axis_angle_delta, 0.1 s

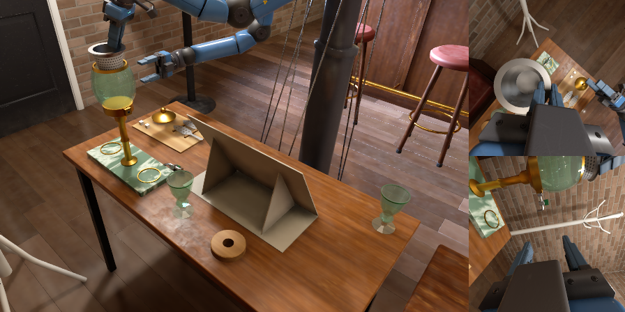R 591 -261 995, 94 34 0, 0 0 100, 62. L 707 -75 1183, 28 -23 -93, -64 -77 0, 14. Base. Camera 888 1044 1551, -38 -71 -59, -89 46 2

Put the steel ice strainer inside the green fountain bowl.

right position: 0.0 0.0 0.0
left position: 0.0 0.0 -2.7; rotation: 0.59 0.81 0.03 0.3; gripper: 0.7
base: 0.0 0.0 0.0
